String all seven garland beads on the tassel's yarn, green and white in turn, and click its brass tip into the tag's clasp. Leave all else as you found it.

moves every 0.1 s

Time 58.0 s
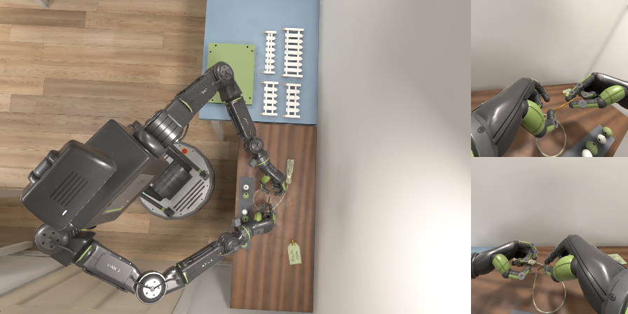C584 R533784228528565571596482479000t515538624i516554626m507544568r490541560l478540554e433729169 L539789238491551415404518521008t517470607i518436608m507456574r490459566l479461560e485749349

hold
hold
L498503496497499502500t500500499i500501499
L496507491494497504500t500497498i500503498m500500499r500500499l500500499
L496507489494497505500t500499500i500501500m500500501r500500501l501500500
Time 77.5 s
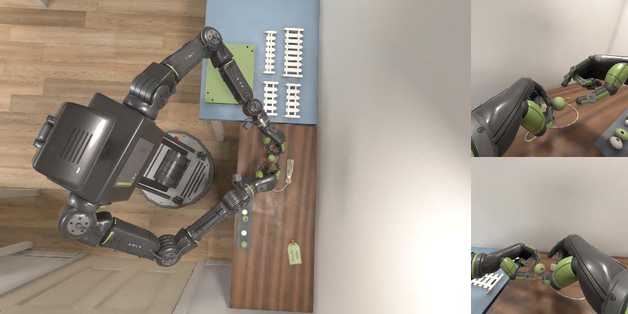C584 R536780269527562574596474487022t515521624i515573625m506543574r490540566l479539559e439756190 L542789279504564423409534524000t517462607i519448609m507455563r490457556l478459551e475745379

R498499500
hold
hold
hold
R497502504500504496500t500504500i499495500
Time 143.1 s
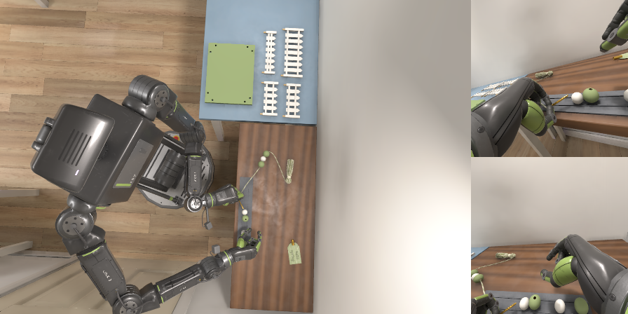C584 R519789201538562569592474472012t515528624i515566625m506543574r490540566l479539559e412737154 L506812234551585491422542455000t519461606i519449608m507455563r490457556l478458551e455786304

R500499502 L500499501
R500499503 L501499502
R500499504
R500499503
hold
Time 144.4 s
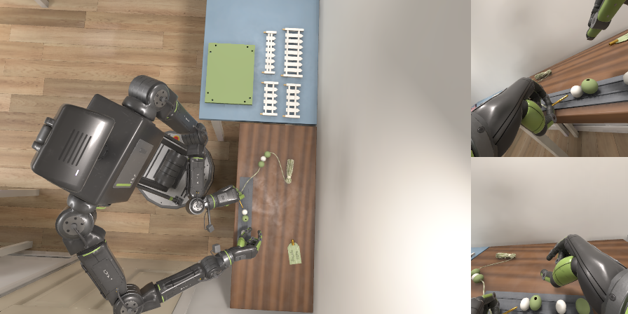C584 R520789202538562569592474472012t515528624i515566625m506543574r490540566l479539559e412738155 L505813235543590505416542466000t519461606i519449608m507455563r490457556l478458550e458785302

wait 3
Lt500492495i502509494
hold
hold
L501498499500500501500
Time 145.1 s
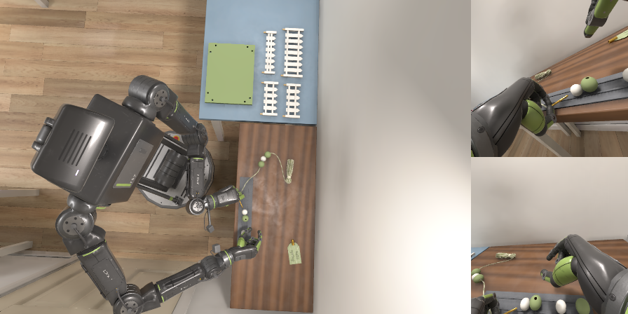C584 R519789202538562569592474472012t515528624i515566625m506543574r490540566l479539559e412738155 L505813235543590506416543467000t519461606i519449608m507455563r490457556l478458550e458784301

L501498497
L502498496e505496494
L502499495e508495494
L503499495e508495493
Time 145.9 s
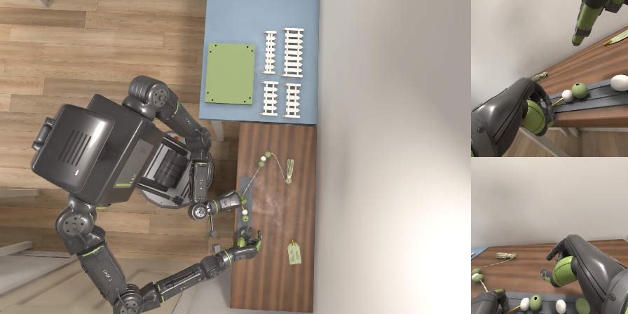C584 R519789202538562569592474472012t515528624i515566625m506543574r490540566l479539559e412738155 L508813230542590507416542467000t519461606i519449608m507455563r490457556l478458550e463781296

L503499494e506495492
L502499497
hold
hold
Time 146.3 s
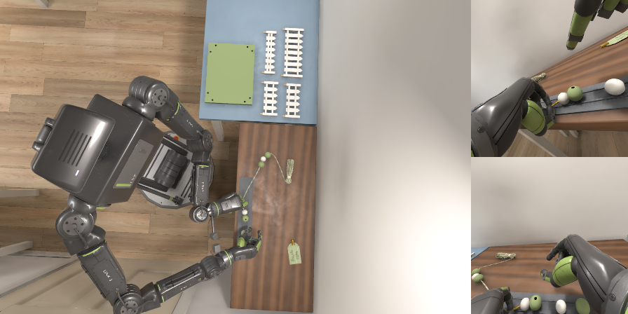C584 R519789202538562569592474472012t515528624i515566625m506543574r490540566l479539559e412738155 L509813228542590507415542467000t519461606i519449608m507455563r490457556l478458550e465779294

hold
L500499502501500500500
hold
hold
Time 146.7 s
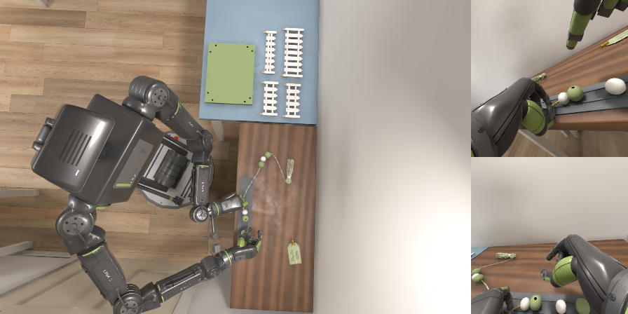C584 R519789202538562569592474472012t515528624i515566625m506543574r490540566l479539559e412738155 L509813228542590507415542467000t519461606i519449608m507455563r490457556l478458550e465779294

hold
R501497504t500502500i500498500 L499492501496506501500
R503494508500501500500t500505499i500495499m500500498r500500498l500500498 L499485502492511502500
R504492510t500501500i500498500m500501500r499500500l500500501 L501483505490513502500
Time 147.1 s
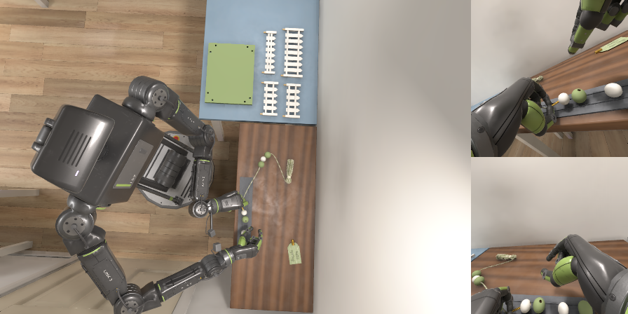C584 R520788204539562568592474472008t515531624i515563625m506543573r490540565l479539558e413738155 L508809228541591496411538473000t519461606i519449608m507455563r490457556l478458550e466780299

R504492511t500504499i500496499m500500499r500500499l500500499 L503483505490513502500
R505491511t500499500i500499500m500500501r500500501l500500501 L507484504490513502500
R506490512t500503499i500496499m500500499r500500499l500500499 L511486504490514502500
R506490513t500502500m500500497r500500497l501501498 L514488505491514502500e518493533
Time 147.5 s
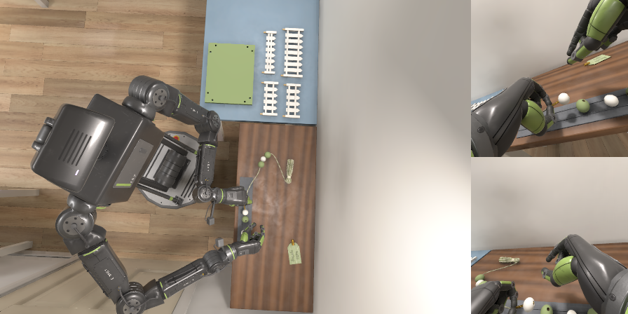C584 R523784208539562568592474472005t515532623i516560625m506544573r490540565l478539559e415738156 L512803229535590474406533487000t519461606i519449608m507455563r490457556l478458550e472780313

R506489514t500499500i500501500m500500501r500500501l500500501 L517488505490514502500
R507489514t500501500i500499500m500500501r500501500l501500500 L519489505490514502500
R507489514t500499501i500501501m500500502r500500502l500500502 L519489505490514502500t499492496
R506490514500500501500t500502500i500498500m500500499r500500499l500500499 L519489504490514502500
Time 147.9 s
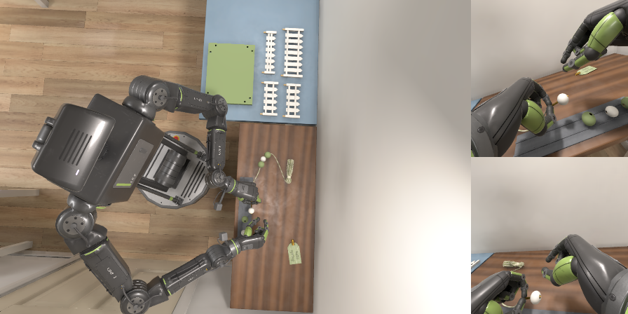C584 R526780214538562568592474472005t515532624i516560625m506543573r490540565l479539559e418738158 L520798229525586454404529503000t518461606i519449608m507455563r490457556l478458550e479776327

R505491512t500503500i500497500m500500497r500500497l500500498 L520489504490513502500
R505493511t500499500i500502500m500500501r500500501l500500501 L520490505490513502500
R505495511 L519491505490514502500
R504499509r500500502 L519490504490514502500
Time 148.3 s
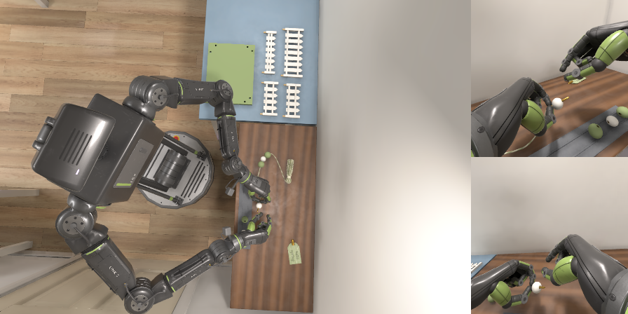C584 R529778219538562568592475471005t515532624i516561625m506543574r490540566l478539560e421738159 L529794230511578438406528519000t518462607i519448608m507455563r490457556l478458550e484769340

R503502508t500499501r500500501 L519489503490514502500
R502503506 L519490503490514502500
R501502504 L518491504491512502500
R500501502 L511493503494507501500
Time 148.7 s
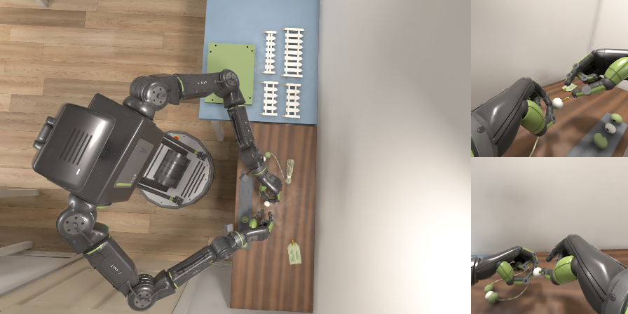C584 R530779221538562568593475472006t515532625i516562625m506543574r490540566l478539560e423740161 L537789231497569428410529532000t518462607i519448608m507455563r490457556l478458550e490760346

hold
hold
hold
hold
hold
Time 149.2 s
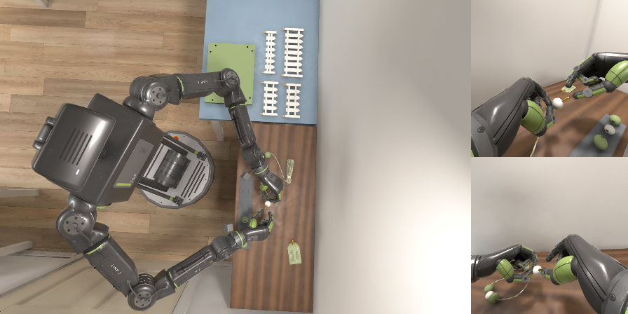C584 R530779221538562568592475471006t515532625i516562625m506543574r490540566l478539560e423740162 L537789231496568427410530533000t518462607i519448608m507455563r490457556l478458550e491759347

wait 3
R498498499 L498499499
hold
R498499500
hold
Li502510492
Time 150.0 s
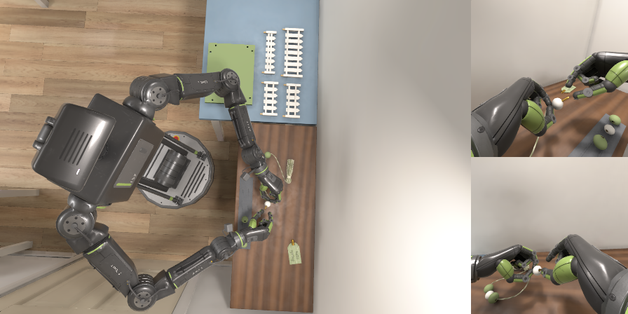C584 R530779221538562568592475471006t515532625i516562625m506543574r490540566l478539560e423740161 L537789231496568427410530533000t518462607i519448608m507455563r490457556l478458550e491759347

R499501503500501499500t500506500i500497501
R499506508501503497500
R499510512502504496500t500506499i500495500
R500510511502504495500t500506500i501493500
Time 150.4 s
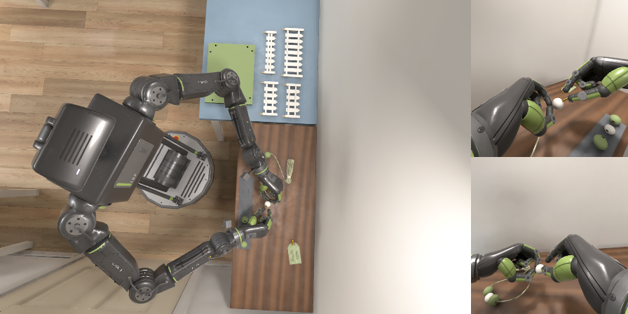C584 R530782224542560568591472468000t515537625i516559626m506543574r490540566l478539560e420750165 L537789231496568427410530532000t518462607i520448608m507455563r490457556l478458550e491759347

R500507507501503496500t499500500i501494500
R499503503i501494499
Rt500504498i500496498m500500499r500500499l501500499
Rt501506498i500498499m500500498r500500497l501500498
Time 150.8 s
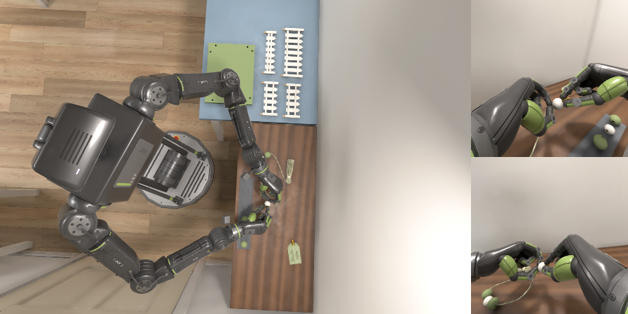C584 R531784226546558567589470465000t515537625i517553626m506543574r490540566l479539560e418756169 L537789231496568427410530533000t518462607i520448608m507455563r490457556l478458550e491759347

R499499500t501507498i500498499m500500497l500500497
Rm500500497r500500497
Rt500505499r500501498l500501498
Rm500500498
hold
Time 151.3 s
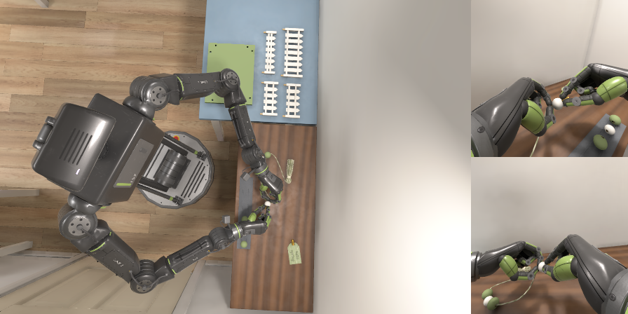C584 R531784226546558567589470465000t515538625i516554626m506544569r490541562l479540556e418756169 L537789231496568427410530532000t518462607i520448608m507455563r490457556l478458550e491759347

hold
Rt501506498i501495498r500500499 Lt500496498i500505496
Rm500500499l500500499 Lt499500500i500501500
Rt501506498r500501498 Lt500502500i500498500
Rm500500499l500500499 Lt500505500i500496500
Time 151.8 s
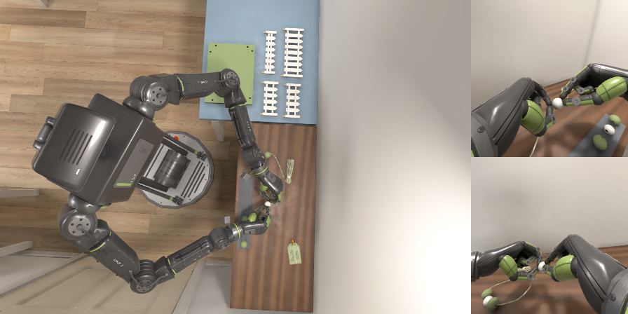C584 R531784226546558567589470465000t515539624i516554625m506544568r490541561l478540555e419756169 L537789231496568427410530533000t517462607i520448609m507455563r490457556l478458550e491759347

Rm500500499 Lt500510500i499488500m500501503r500501502l500501501
Rt501505499i501495499 Lt500506500m500501506r501503503l501502505
Lr500502506l500501504
Li499498499m500500506r500501504l501502504
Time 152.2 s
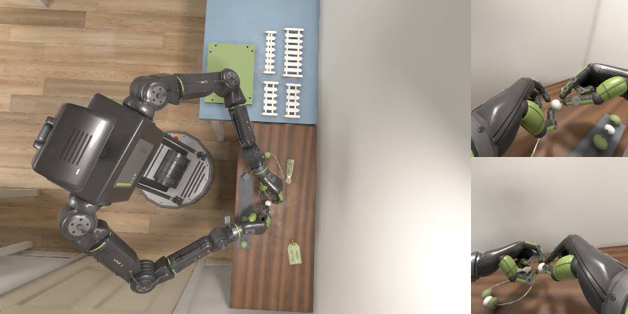C584 R531784226546558567589470465000t515540624i517554626m506544568r490542560l478540555e419756169 L537789231496568427410530533009t517470607i519436609m507456568r490460559l478460554e491759347

Rt500504499 Lm500500505l500501504
Lm500501505r500500502l501501504
L499497503497502501500r500500502
L500495508490504504500r500500502
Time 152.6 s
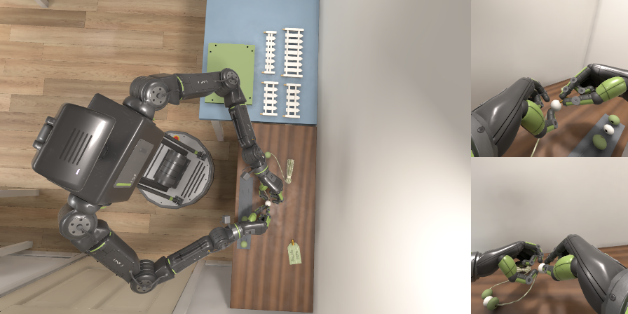C584 R531784226546558567589470465000t515539625i517554626m506544568r490542560l478540555e419756169 L537789231495567426410530533008t517470607i518436608m507457574r490460563l479461559e491759347

L501494512486506505500r500500502l500500501
L501495513485506505500r500500502
L500495509488504504500r500500502
L499498504494502502500
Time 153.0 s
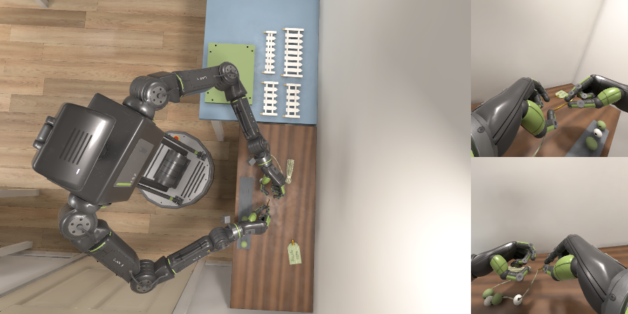C584 R531784226546558567589470465000t515539625i517554626m506544568r490542560l478540555e419756169 L537786236484550415411530534008t517470607i518436608m507457574r490460565l478461560e490757352

hold
Rt501505498r500500501
hold
hold
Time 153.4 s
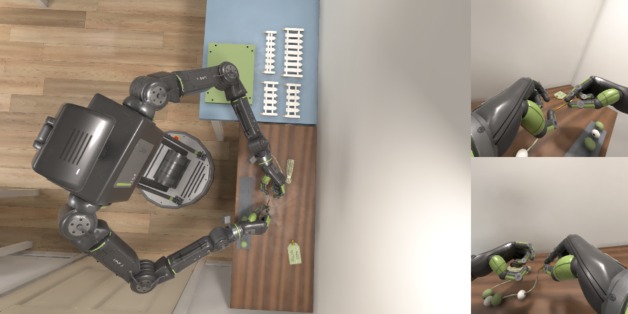C584 R531784226546558567589470465000t515540624i517554626m506544568r490542561l478540555e419756169 L537786236484548414411530534008t517470607i518436608m507457574r490460566l478461560e490756352

hold
hold
hold
hold
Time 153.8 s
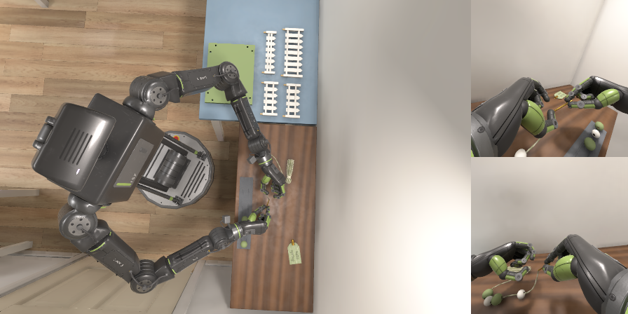C584 R531784226546558567589470465000t515540624i517554626m506544568r490542561l478540555e419756169 L537786236484549414411530534008t517470607i518436608m507457574r490460566l478461560e490756352

hold
hold
Rt502504499
hold
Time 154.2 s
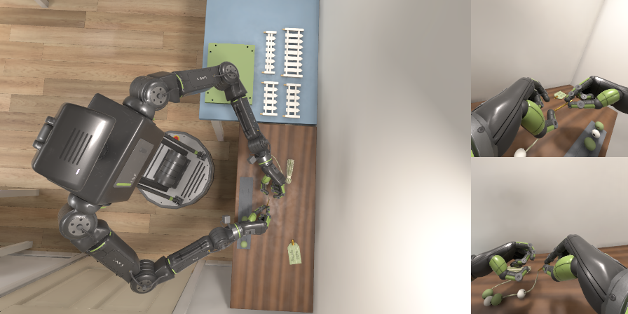C584 R531784226546558567589470465000t515540624i517554626m506544568r490542561l478540555e419756169 L537786236484549414411530534008t517470607i518436608m507457574r490460566l478461560e490756352

L498499499t500498500i500503500
L497503494500498502500t500497499i500502499m500500499r500500499l500500499
L496508488501495504500t500498500i500502500m500499500r500500501l501500500
L496509486502494504500t500498499i500501499m500500499r500500499l501500499
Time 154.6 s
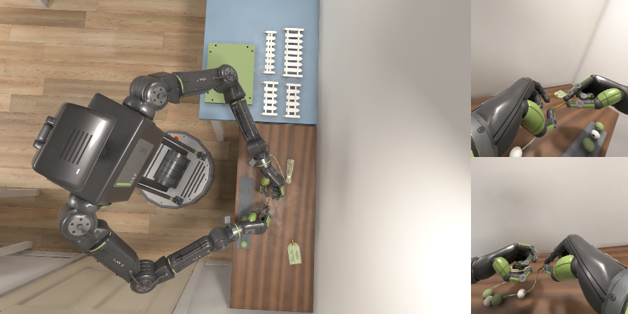C584 R531784226546558567589470465000t516539624i517554626m506544568r490542561l478540555e419756169 L537788233485548414409527531005t517468606i518438607m507457574r490460566l479461559e488760350

L497506488501494504500t500500501i500501500m500500501r500500501l500500501
L498503493t500500499i500502500m499500500r500500499l500499500
Lt500501500i500500501m499500501r500500501l500500501
L499499500501499500500
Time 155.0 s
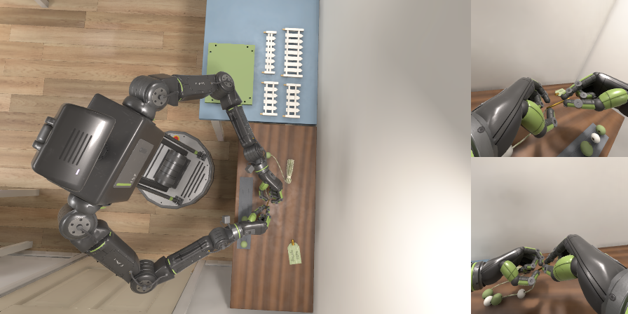C584 R531784226546558567589470465000t516539624i517554626m506544568r490542561l478540555e419756169 L536790230488549414406523526004t517467606i518439607m506457574r490460566l479461559e486765346

hold
L499498500500500500500
hold
Lt500496500i500505500
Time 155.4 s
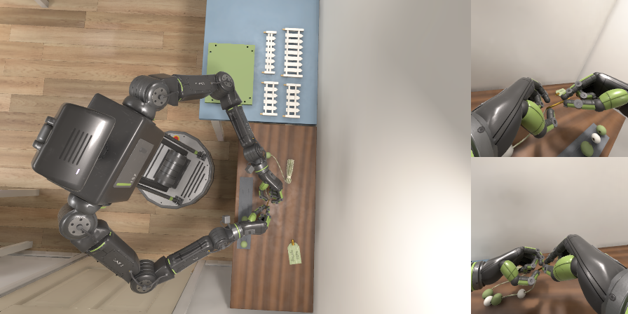C584 R531784226546558567589470465000t516539624i517554626m506544568r490542561l478540555e419756169 L536790230488549414406523526005t517468606i518439608m506457574r490460566l479461560e486765346

hold
Lt500496500i500505500
Li501505500
Li501505499
